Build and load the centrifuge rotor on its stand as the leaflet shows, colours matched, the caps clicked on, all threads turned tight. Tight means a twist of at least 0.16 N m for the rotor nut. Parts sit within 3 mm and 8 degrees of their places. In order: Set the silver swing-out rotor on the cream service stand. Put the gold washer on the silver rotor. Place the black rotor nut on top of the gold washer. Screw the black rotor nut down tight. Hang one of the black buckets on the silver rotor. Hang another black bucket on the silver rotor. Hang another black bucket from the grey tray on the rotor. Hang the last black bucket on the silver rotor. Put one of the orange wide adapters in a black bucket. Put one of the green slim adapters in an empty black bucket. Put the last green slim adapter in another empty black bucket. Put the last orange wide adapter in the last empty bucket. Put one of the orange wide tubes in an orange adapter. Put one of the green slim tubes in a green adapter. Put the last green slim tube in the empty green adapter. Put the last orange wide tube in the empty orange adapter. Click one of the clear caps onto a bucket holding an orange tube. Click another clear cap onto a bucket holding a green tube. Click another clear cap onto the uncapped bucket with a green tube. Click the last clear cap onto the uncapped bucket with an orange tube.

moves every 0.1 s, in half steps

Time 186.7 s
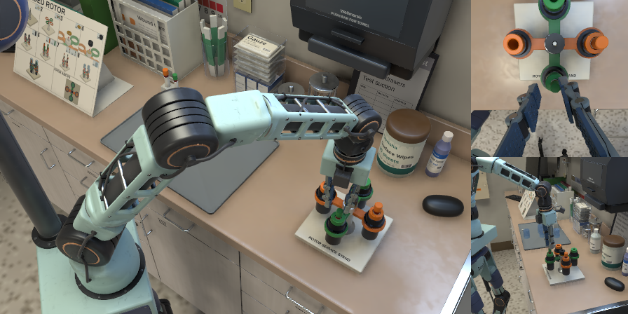C549 R552720409503600507593500462030e478620367

R445482573502494499500
R434494582502494499500e476482521
R433500583503494501500
R432504586503492501500
R432504589503492501500
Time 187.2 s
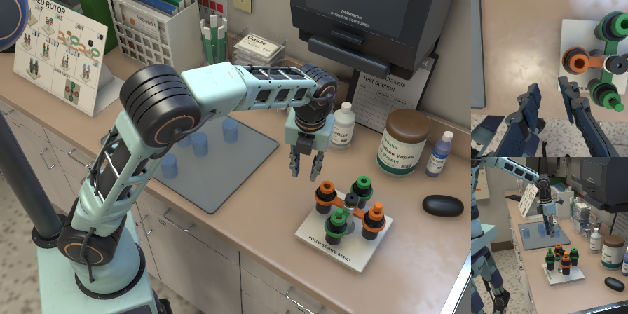C549 R534720432504600509595499469030e471615373

R433504587503494501500
R434504585503494501500
R433504583503492501500
R432504586502492499500
R434504585502494499500
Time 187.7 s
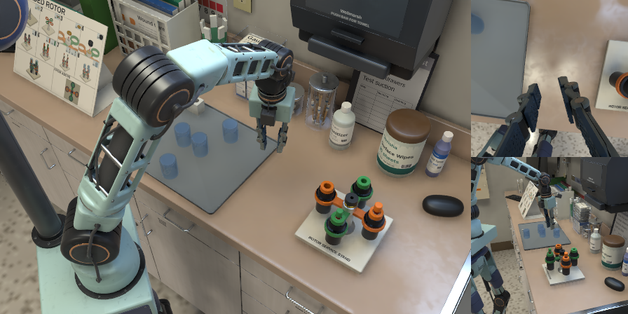C549 R518720453504599510597499474030e467614383

R433504587503494501500
R433504587503492501500
R432504586503492501500
R434504585504494499500
R434504585504494499500e509516542
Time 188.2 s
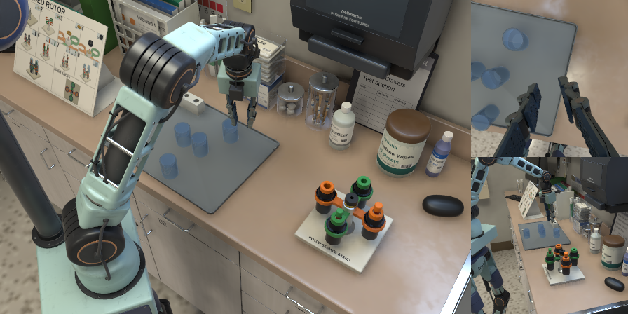C549 R497722480503599513598499481030e467616394

R432504589503492501500
R435504586503492501500
R434504585504494499500
R434504585504494499500
R434506585503492501500
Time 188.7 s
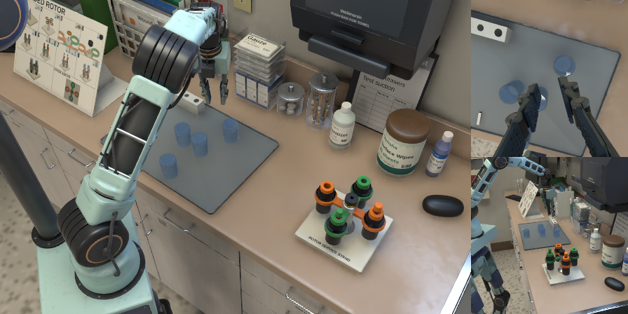C549 R479723504502599515599500487030e468622410

R432506586503492501500
R434504585504494499500
R432504586504494499500
R433504587504494499500
R435506586503494501500
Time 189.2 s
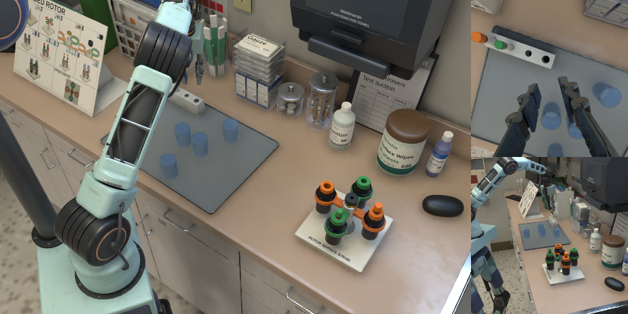C549 R460724527501599517600500494030e463633429

R433506587503492501500
R436512581504492499500
R445518570504494499500
R460524553e479548540
R478530532503498501500
